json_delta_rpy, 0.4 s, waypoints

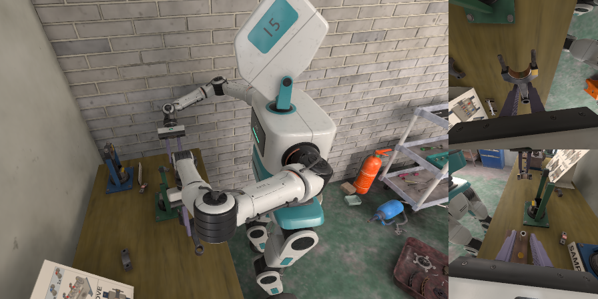R 482 -198 943, -9 74 -67, 99 11 0, 38. L 399 196 944, -3 37 -93, -95 -30 -8, 23. Base. Camera 329 669 1648, -8 -79 -61, -99 11 -2

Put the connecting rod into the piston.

{"right": {"position": {"x": -0.2, "y": -0.2, "z": 0.0}}, "left": {"position": {"x": 8.2, "y": -53.4, "z": 44.5}, "rotation": {"roll": -16.6, "pitch": -8.0, "yaw": 19.8}, "grip": 0.00}}
